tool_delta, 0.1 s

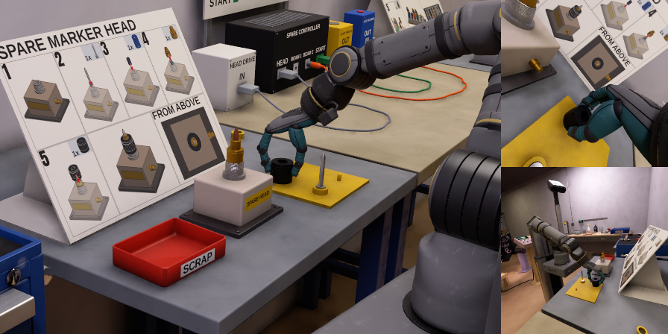R 79 505 1334, 0 100 0, -91 0 42, 33, tips 13 15 104, 21 60 106, 6 60 105. Base. Camera 536, 2 36 93, 100 -5 0

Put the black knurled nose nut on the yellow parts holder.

R500500491500500500502t499500500i500501500m500501500 B500500500
